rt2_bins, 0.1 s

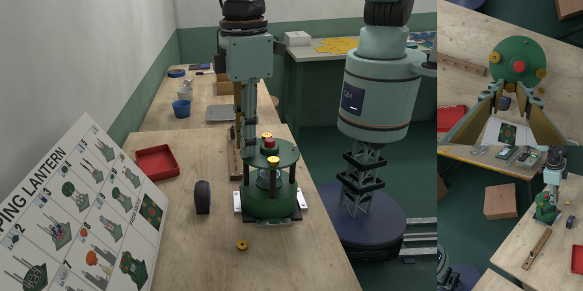R 807 429 178, 0 0 -100, 15 99 0, 31. Base. Camera 1049 998 525, -26 -83 -49, -94 33 -6

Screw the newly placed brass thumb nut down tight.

0 128 128 128 128 128 144 210 128 128 128
